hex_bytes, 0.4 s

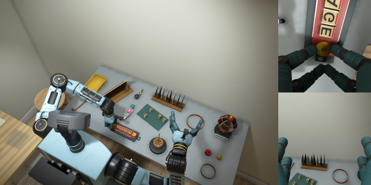R 202 908 515, 29 9 95, 95 7 -30, 112, tips 19 -66 131, 19 66 131, -19 66 131, -19 -66 131. L -197 1331 730, 0 100 0, -31 0 -95, 17, tips 20 15 130, 19 -18 130, -19 -5 130, -19 5 130. Base. Camera 1366, -1 80 60, 100 1 0

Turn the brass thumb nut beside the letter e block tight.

80080080080080080000080080080080080080080080080080080080080E7B68007FD7FDB9BF97800800800800800800800800800800800800800800800
